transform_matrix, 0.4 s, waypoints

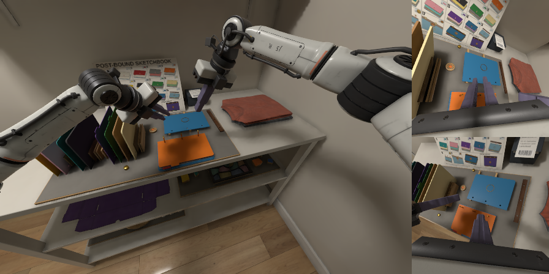R 626 -11 177, 20 40 -89, 37 -87 -31, 0. L 637 126 143, 66 -28 -69, 27 -78 57, 16. Base. Camera 154 -6 438, 75 -5 -66, -7 -100 0
right matrix: 0.905 0.375 0.201 0.626 0.273 -0.875 0.400 -0.011 0.326 -0.307 -0.894 0.177; gripper: 0.000
left matrix: 0.699 0.265 0.664 0.637 0.563 -0.776 -0.283 0.126 0.440 0.572 -0.692 0.143; gripper: 0.016
base: 0.000 0.000 0.000

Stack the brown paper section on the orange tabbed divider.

right matrix: 0.905 0.375 0.200 0.625 0.274 -0.875 0.400 -0.011 0.325 -0.308 -0.894 0.177
left matrix: 0.884 0.276 0.376 0.589 0.337 -0.936 -0.104 0.240 0.323 0.218 -0.921 0.196
